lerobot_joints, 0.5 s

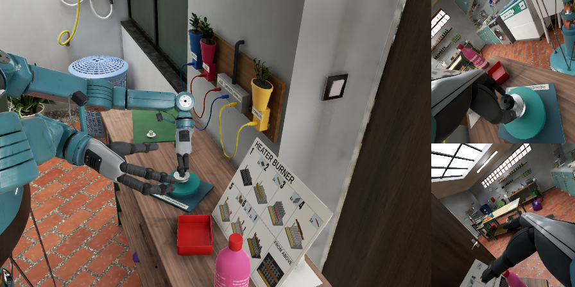R joints 124 19 -115 132 -141 112 30, 508 -108 449, 92 30 -25, 31 -95 -3, 96, tips 15 -12 123, 21 106 124, 4 106 125. L joints 58 35 -36 42 86 -86 -94, 542 341 104, 0 -1 -100, -9 100 -1, 28, tips 15 -17 124, 15 -76 125, 6 -44 74. Torso joints 328. Base. Camera 559 -697 877, 7 84 -54, 100 -6 5
{"right_j1.pos": 123.8, "right_j2.pos": 19.5, "right_j3.pos": -115.0, "right_j4.pos": 131.8, "right_j5.pos": -140.7, "right_j6.pos": 112.3, "right_j7.pos": 29.6, "right_grip.pos": 100, "right_thumb_x.pos": 15.0, "right_thumb_y.pos": -12.0, "right_thumb_z.pos": 123.1, "right_index_x.pos": 21.2, "right_index_y.pos": 105.6, "right_index_z.pos": 124.3, "right_middle_x.pos": 4.0, "right_middle_y.pos": 106.3, "right_middle_z.pos": 125.3, "left_j1.pos": 57.6, "left_j2.pos": 34.9, "left_j3.pos": -36.0, "left_j4.pos": 42.1, "left_j5.pos": 86.4, "left_j6.pos": -85.8, "left_j7.pos": -93.9, "left_grip.pos": 29, "left_thumb_x.pos": 14.8, "left_thumb_y.pos": -17.4, "left_thumb_z.pos": 124.4, "left_index_x.pos": 14.8, "left_index_y.pos": -76.3, "left_index_z.pos": 125.5, "left_middle_x.pos": 6.1, "left_middle_y.pos": -43.7, "left_middle_z.pos": 74.0, "t1.pos": 327.8, "forward.pos": 0.0, "left.pos": 0.0, "turn_left.pos": 0.0}

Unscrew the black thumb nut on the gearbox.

{"right_j1.pos": 123.8, "right_j2.pos": 19.5, "right_j3.pos": -115.0, "right_j4.pos": 131.9, "right_j5.pos": -140.7, "right_j6.pos": 112.3, "right_j7.pos": 29.6, "right_grip.pos": 100, "right_thumb_x.pos": 15.0, "right_thumb_y.pos": -12.0, "right_thumb_z.pos": 123.1, "right_index_x.pos": 21.2, "right_index_y.pos": 105.6, "right_index_z.pos": 124.3, "right_middle_x.pos": 4.0, "right_middle_y.pos": 106.3, "right_middle_z.pos": 125.3, "left_j1.pos": 60.5, "left_j2.pos": 33.1, "left_j3.pos": -37.4, "left_j4.pos": 37.4, "left_j5.pos": 85.3, "left_j6.pos": -88.7, "left_j7.pos": -99.5, "left_grip.pos": 27, "left_thumb_x.pos": 14.8, "left_thumb_y.pos": -19.0, "left_thumb_z.pos": 124.4, "left_index_x.pos": 14.7, "left_index_y.pos": -74.7, "left_index_z.pos": 125.4, "left_middle_x.pos": 5.8, "left_middle_y.pos": -43.9, "left_middle_z.pos": 73.3, "t1.pos": 327.9, "forward.pos": 0.0, "left.pos": 0.0, "turn_left.pos": 0.0}
